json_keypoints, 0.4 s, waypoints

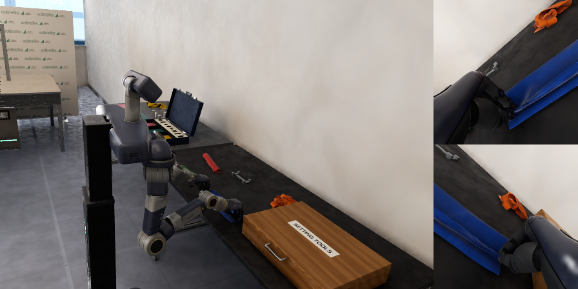R 500 -133 879, 37 5 -93, 91 18 37, 0, tips 13 41 125, 17 50 125, 4 48 126, -13 48 122, -28 49 110. L 464 130 878, 37 5 -93, -92 -8 -38, 0, tips 14 -40 125, 24 -49 125, 3 -49 126, -12 -47 121, -28 -49 110. Base. Camera -288 -1385 1799, 43 83 -35, 90 -43 8
{"right": {"points": [455.6, -139.3, 989.8, 491.2, -135.1, 874.8, 509.4, -131.6, 882.3], "thumb": [13.2, 41.2, 124.9], "index": [17.1, 50.3, 125.3], "middle": [4.0, 47.7, 125.8], "ring": [-13.0, 47.6, 121.9], "little": [-28.0, 48.9, 109.7]}, "left": {"points": [418.9, 123.8, 989.0, 454.5, 129.6, 874.2, 473.0, 131.1, 881.7], "thumb": [14.0, -39.7, 125.0], "index": [23.9, -48.9, 125.3], "middle": [3.0, -48.7, 126.0], "ring": [-12.2, -47.1, 121.2], "little": [-27.8, -48.7, 109.6]}, "base": [0.0, 0.0, 0.000]}

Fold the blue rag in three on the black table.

{"right": {"points": [446.6, -141.3, 985.5, 491.1, -136.0, 873.7, 509.1, -132.5, 882.9], "thumb": [17.8, 63.7, 115.8], "index": [19.2, 36.2, 119.9], "middle": [4.6, 41.8, 122.7], "ring": [-13.0, 47.5, 121.9], "little": [-27.9, 48.8, 109.7]}, "left": {"points": [413.4, 123.8, 985.4, 457.1, 130.9, 873.5, 475.2, 132.4, 882.5], "thumb": [17.6, -63.1, 115.8], "index": [19.7, -36.2, 120.2], "middle": [4.4, -41.5, 122.9], "ring": [-12.1, -46.9, 121.1], "little": [-27.7, -48.6, 109.6]}, "base": [0.0, -0.4, 0.000]}
